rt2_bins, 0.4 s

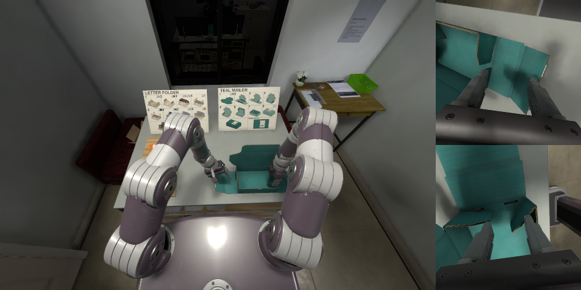R 377 -320 69, -11 0 -99, -99 2 11, 53. L 393 -44 79, -9 -44 -89, -5 90 -44, 67. Base. Camera 16 -3 869, 61 -2 -80, -4 -100 0

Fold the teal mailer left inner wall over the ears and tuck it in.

0 128 128 128 128 128 128 111 128 141 127 135 128 128 74 128 128 128
